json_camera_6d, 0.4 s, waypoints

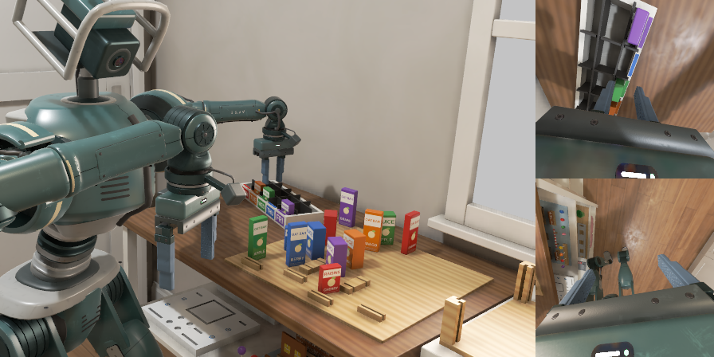R -119 130 945, -4 96 29, -39 25 -88, 110. L 13 0 1841, -4 95 29, -87 12 -49, 35. Base. Camera 647, 4 -96 -29
{"right": {"position": [-0.119, 0.130, 0.945], "rotation": [0.918, 0.154, -0.365, -0.393, 0.251, -0.885], "gripper": 0.110}, "left": {"position": [0.013, 0.000, 1.841], "rotation": [0.498, 0.274, -0.823, -0.866, 0.116, -0.486], "gripper": 0.035}, "base": [0.000, 0.000, 0.000]}

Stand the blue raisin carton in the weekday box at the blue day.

{"right": {"position": [-0.119, 0.130, 0.945], "rotation": [0.919, 0.153, -0.364, -0.393, 0.251, -0.885], "gripper": 0.110}, "left": {"position": [0.038, 0.033, 1.727], "rotation": [0.850, 0.189, -0.492, -0.525, 0.234, -0.818], "gripper": 0.035}, "base": [0.000, 0.000, 0.000]}
